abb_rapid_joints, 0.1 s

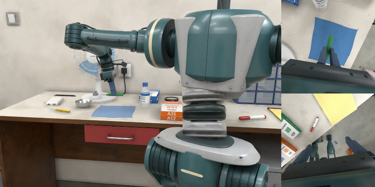R joints 92 43 -63 114 -76 115 -105, 380 -172 395, 0 0 -100, 0 -100 0, 110. L joints 80 123 -95 107 103 -73 -80, 195 565 197, 11 -18 -98, -86 -50 0, 13. Torso joints 371. Base. Camera -768 -209 469, 82 52 -22, 54 -84 1
T_ROB_R: MoveAbsJ [92.4,42.8,-63.2,113.8,-76.0,115.0,-105.5], vmax, fine, tool0;
T_ROB_R: g_MoveTo 110.0;
T_ROB_L: MoveAbsJ [80.1,123.0,-95.5,106.8,103.5,-72.6,-79.7], vmax, fine, tool0;
T_ROB_L: g_MoveTo 12.6;
Set_torso [371.4];
Set_base [0.0,0.0,0.0];

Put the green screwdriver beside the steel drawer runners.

T_ROB_R: MoveAbsJ [92.4,42.8,-63.2,113.8,-75.9,115.0,-105.5], vmax, fine, tool0;
T_ROB_L: MoveAbsJ [80.3,122.3,-97.6,106.2,102.9,-71.2,-80.6], vmax, fine, tool0;
T_ROB_L: g_MoveTo 8.4;
Set_base [-0.1,0.1,0.0];
